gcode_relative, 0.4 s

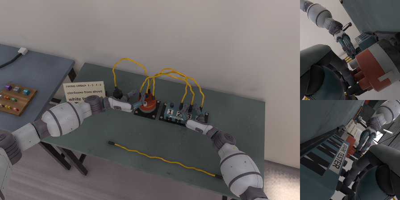R 823 -184 119, 94 34 0, -34 94 1, 18, tips 21 39 153, 34 77 154, 9 77 154. L 816 108 139, 89 -45 0, 45 89 0, 18, tips 21 -38 154, 33 -77 155, 9 -77 154. Camera 143 -172 1149, 53 17 -83, 29 -96 -2

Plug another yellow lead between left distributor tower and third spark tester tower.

T1 G91 G1 X-27.0 Y-8.9 Z15.7 A0.0 B0.0 C0.0 S18.3
T1 M100 (thumb) 0.0 0.6 0.1
T2 G91 G1 X-24.2 Y11.3 Z15.6 A0.0 B0.0 C0.0 S17.3
